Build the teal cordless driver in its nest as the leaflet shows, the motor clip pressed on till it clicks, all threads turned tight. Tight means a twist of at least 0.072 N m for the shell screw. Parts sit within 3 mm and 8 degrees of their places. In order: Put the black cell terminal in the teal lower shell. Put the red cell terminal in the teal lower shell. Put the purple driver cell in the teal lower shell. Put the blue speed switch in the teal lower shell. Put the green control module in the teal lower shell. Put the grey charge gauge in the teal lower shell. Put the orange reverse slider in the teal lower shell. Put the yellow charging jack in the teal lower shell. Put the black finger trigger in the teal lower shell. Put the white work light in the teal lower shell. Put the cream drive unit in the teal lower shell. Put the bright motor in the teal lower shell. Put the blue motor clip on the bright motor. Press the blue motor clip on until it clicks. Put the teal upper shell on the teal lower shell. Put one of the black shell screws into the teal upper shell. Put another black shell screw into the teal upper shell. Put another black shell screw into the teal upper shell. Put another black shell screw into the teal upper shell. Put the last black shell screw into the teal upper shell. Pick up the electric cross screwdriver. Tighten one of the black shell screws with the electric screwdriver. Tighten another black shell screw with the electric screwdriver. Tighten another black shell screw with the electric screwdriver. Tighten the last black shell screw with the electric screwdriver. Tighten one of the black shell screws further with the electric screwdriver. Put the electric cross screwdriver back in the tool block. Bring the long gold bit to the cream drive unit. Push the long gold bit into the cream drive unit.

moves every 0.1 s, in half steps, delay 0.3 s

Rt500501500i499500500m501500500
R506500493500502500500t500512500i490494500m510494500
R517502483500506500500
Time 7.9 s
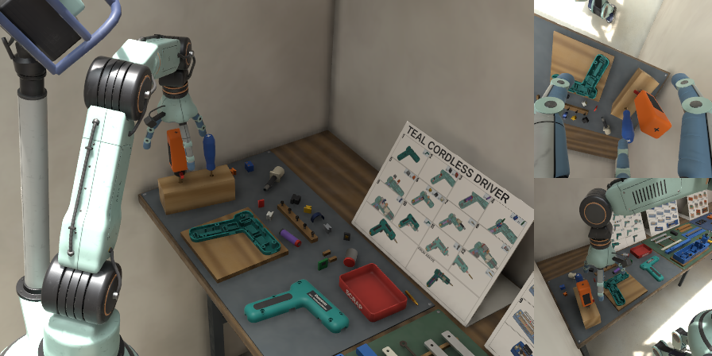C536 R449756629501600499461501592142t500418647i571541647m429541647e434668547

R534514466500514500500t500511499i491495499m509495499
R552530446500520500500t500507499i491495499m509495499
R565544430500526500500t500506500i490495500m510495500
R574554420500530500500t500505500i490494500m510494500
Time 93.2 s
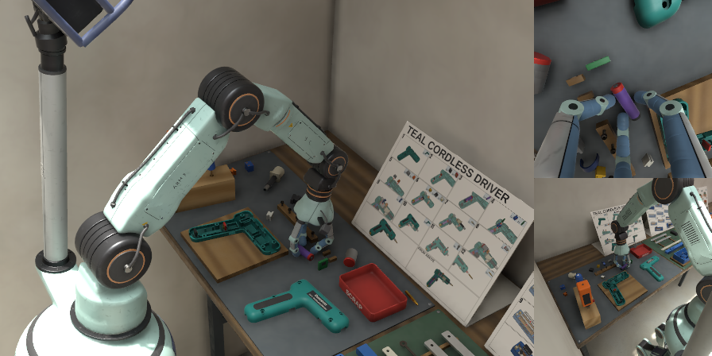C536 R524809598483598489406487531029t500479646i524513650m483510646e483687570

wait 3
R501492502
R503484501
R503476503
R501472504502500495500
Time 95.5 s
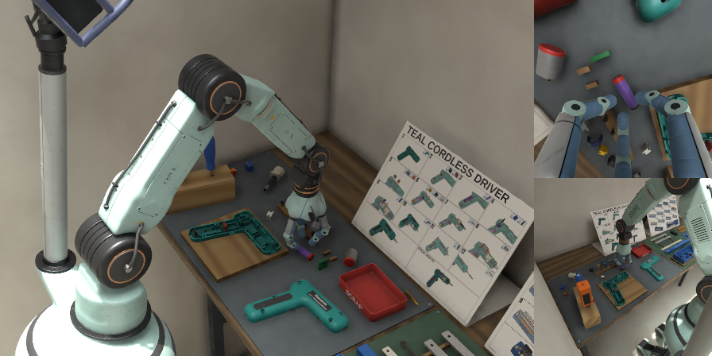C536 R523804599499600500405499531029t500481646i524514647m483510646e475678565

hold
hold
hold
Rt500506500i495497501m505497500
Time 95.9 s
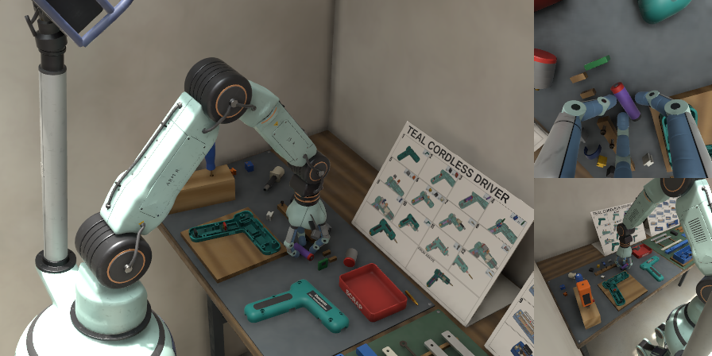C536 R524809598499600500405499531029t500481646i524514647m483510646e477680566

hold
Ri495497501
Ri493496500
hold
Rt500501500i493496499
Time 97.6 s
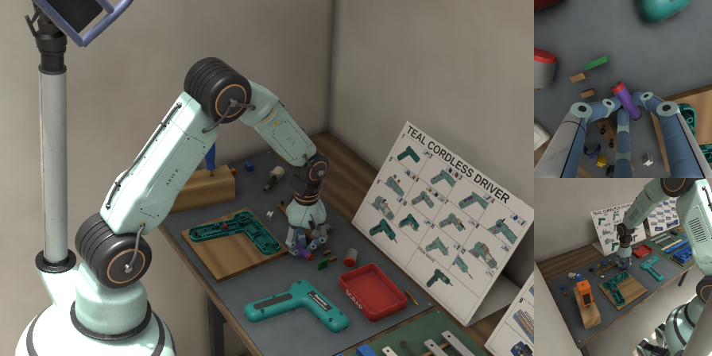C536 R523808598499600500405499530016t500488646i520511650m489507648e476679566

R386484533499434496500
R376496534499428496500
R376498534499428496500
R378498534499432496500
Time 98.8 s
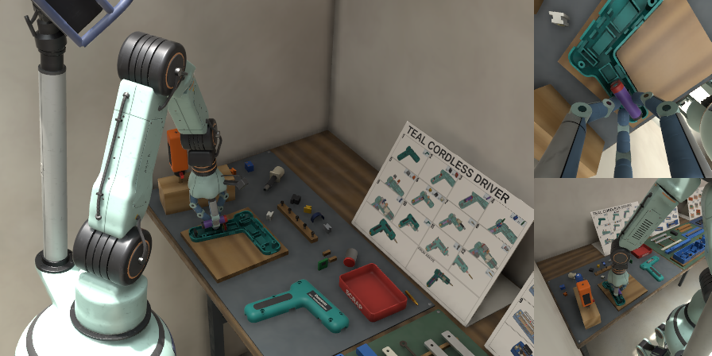C536 R466799615508600503434507425016t500488646i520511650m489507648e447665565

hold
hold
hold
R498502501
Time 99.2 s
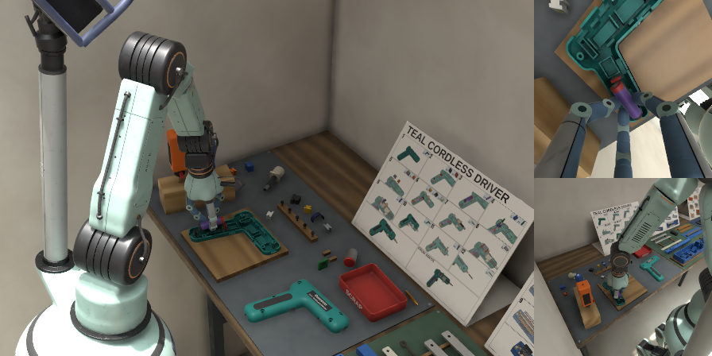C536 R465800615507600503436507423016t500488646i520511650m489507648e447665566

R498504501
R499506503498502501500
R499506503
R498504501
R497504499
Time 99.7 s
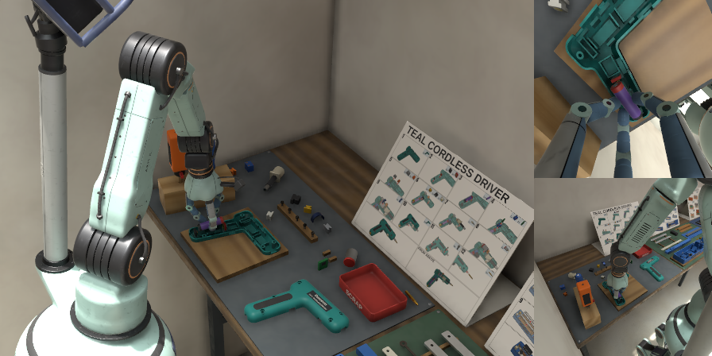C536 R464801615507600503436507423016t500488646i520511650m489507648e448665566

R500504500
R500504500
hold
R497500499
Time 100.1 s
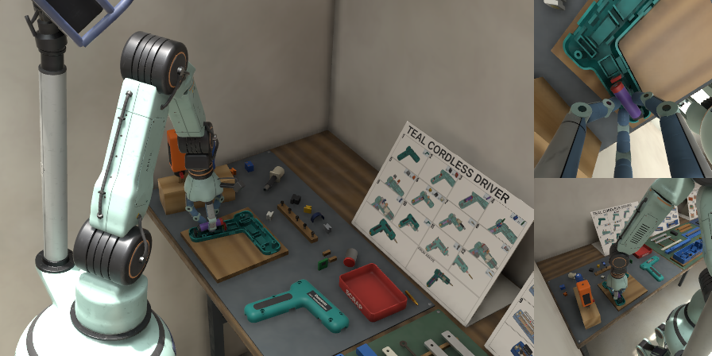C536 R464802615507600502436506424016t500488646i520511650m489507648e448666568

R497500499
hold
R500502500499500503500
R500502500497500508500
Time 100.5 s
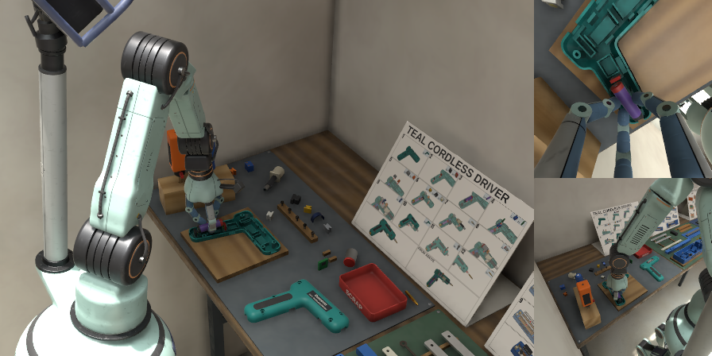C536 R464802615507600502436506424016t500488646i520511650m489507648e448666568

R503504501495500510500
R503504501497500510500
R503504501
R500504500
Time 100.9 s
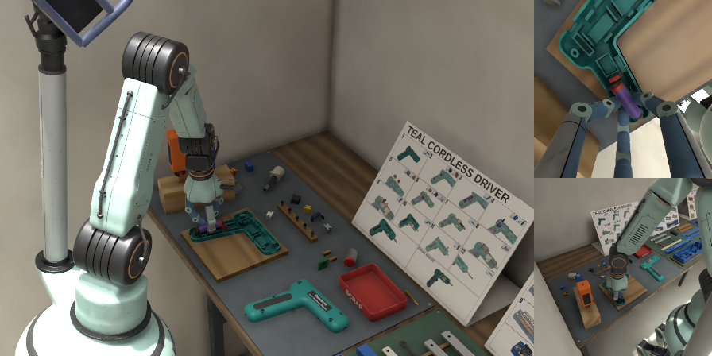C536 R464803615504600501435503424016t500488646i520511650m489507648e449667568

R500504500
R500504500
R500504500
R500504500
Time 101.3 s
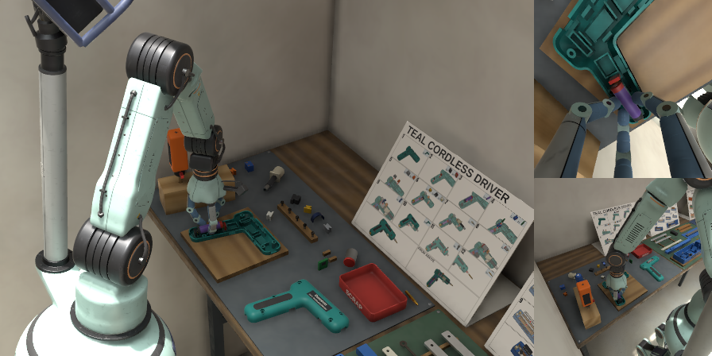C536 R464804615500600500435500424016t500488646i520511650m489507648e450668570

hold
hold
hold
Rt500493500i505504499m497502500
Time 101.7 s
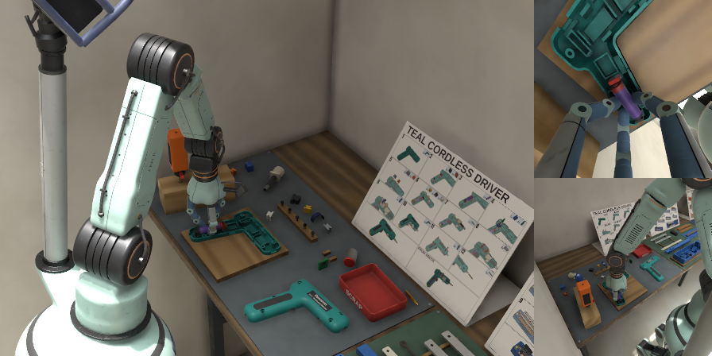C536 R464804615500600500435500424016t500488646i520511650m489507648e450668570

Rt500492499m496503500
Ri504505499m495503500
Rt500498500i504504499m498501500
Rt500502501i505504499m500499501
Rt500503501i505503498m502497501
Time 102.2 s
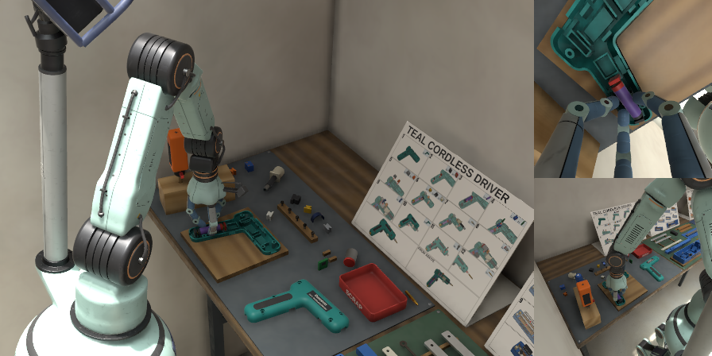C536 R464805616500600500435500424022t500483646i522513649m488508648e450668570

Rt500503500i504501498m504496500
Ri501498498m504495500
Ri497494498m502497500
Ri496496500m498501499
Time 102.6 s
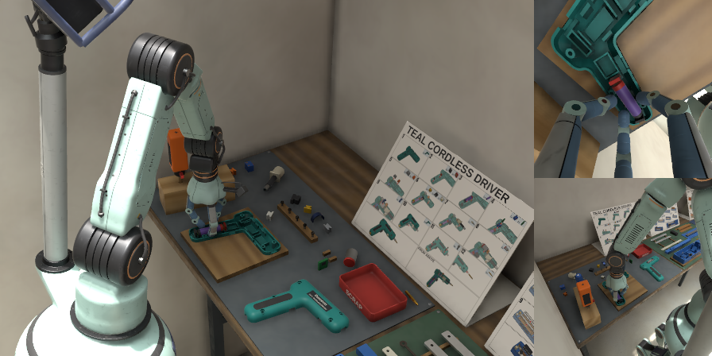C536 R464804616500600500435500424027t500482646i526516647m487509648e450668570

Ri496499501m495504500
Rt500500501m495504500
Rt500499501m497503500
R500492500m496502499
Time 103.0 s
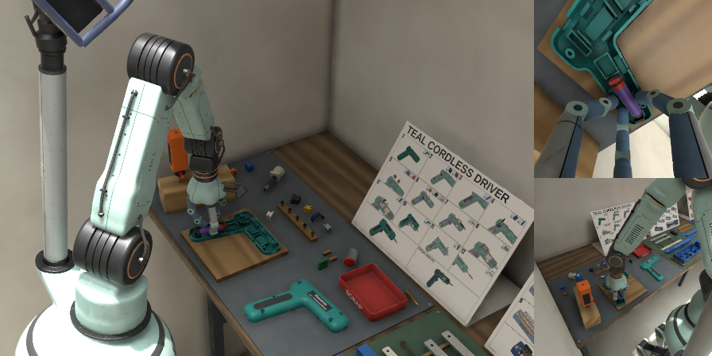C536 R464805615500600500435500424021t500484646i525512645m490505648e450668570

R500484500m496502499
R501478504500502500500m499500499
R508472510500508500500
R525468527500522500500
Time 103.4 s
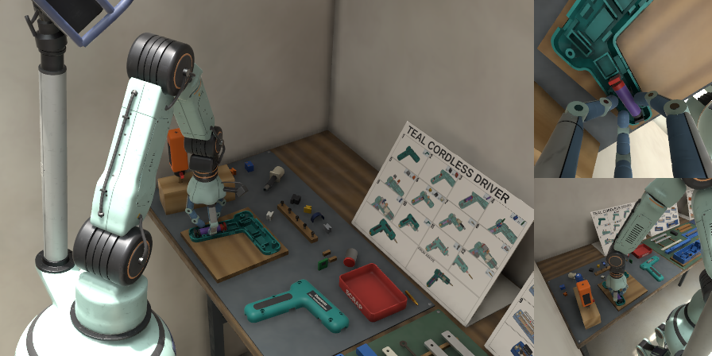C536 R464804615500600500435500424024t500483647i523513646m486509647e450668570

R545468549500538500500m501499500
R563480570500552500500
R574492581500562500500
R578498588500566500500
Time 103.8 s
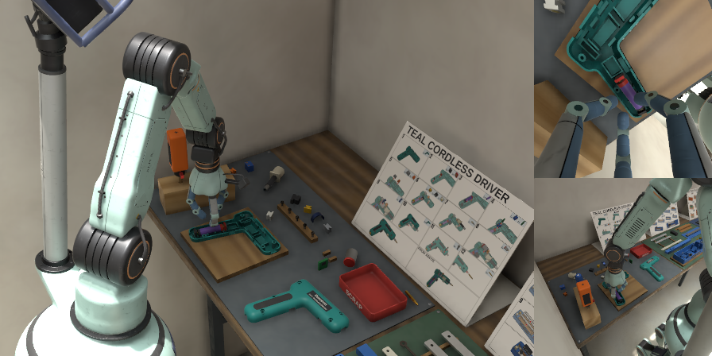C536 R467798618500600500429500429025t500483647i523513646m484509646e449666567

R577500590500568500500
R572500593502564499500
R562500596503558501500
R538500605503546501500
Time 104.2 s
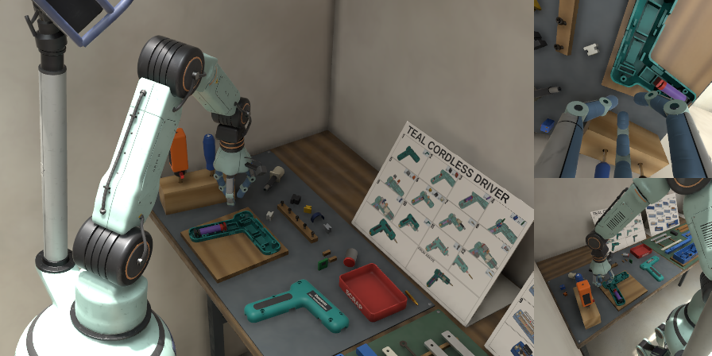C536 R482795635500600499406500466025t500483647i523513646m485509646e456673576

R513500613504532500500
R491500611507516502500
R477502603508504503500
R473508585508500503500
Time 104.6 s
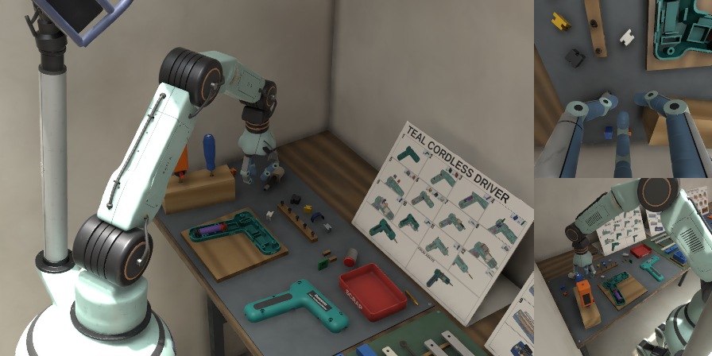C536 R495795656499600500400499509025t500483647i523513646m485509646e462687590

R477514569507500502500
R486518542
R493518520
R498512507
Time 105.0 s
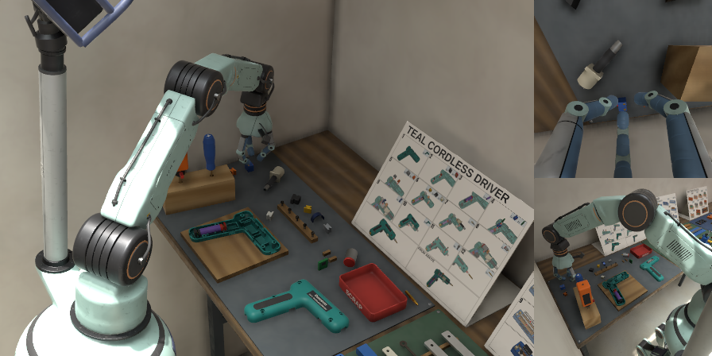C536 R491796678497600504401496517025t500483647i523513646m485509646e462700602

hold
hold
hold
Rt500494500i497498500m495503500
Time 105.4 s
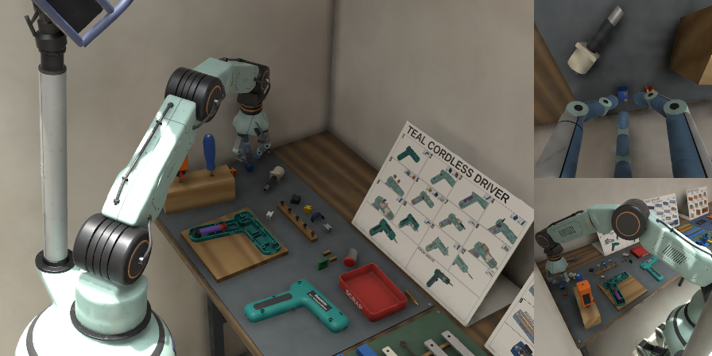C536 R489800684497600506402496517025t500483647i523513646m485509646e461705605

hold
hold
hold
hold
hold
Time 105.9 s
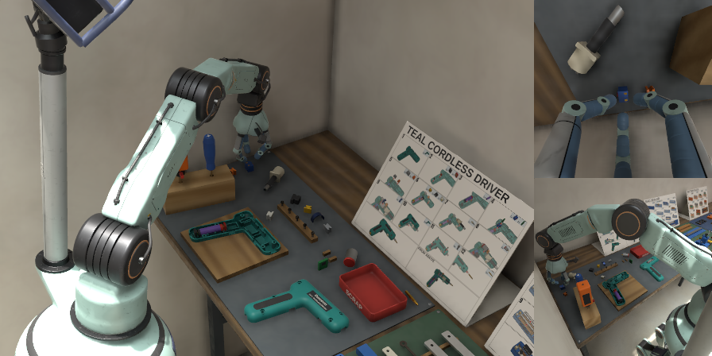C536 R489800684497600506401496517028t500479647i521512646m482510646e461705605

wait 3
R500504500
R498512501
R499522503500498500500
R498528505
R499528503500498500500
